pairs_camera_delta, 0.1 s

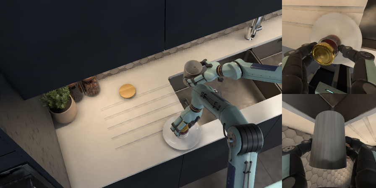R 281 -115 1720, -65 2 76, -47 77 -42, 85, tips 0 -55 176, 15 54 178, -15 51 178. L 216 176 1606, -22 63 75, 82 -29 49, 61, tips 0 42 176, 15 -43 178, -15 -41 178. Camera 2460, -6 -51 -86

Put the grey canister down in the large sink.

R: position x=+1 y=+1 z=+1 grip=-15 thumb thumb_x=+0 thumb_y=+33 thumb_z=-5 index index_x=+0 index_y=-27 index_z=-4 middle middle_x=+0 middle_y=-26 middle_z=-4 | L: position x=+0 y=+0 z=+0 rotation rx=+0.0 ry=+0.0 rz=-0.1 grip=-15 thumb thumb_x=+0 thumb_y=-23 thumb_z=-6 index index_x=+0 index_y=+20 index_z=-4 middle middle_x=+0 middle_y=+19 middle_z=-4
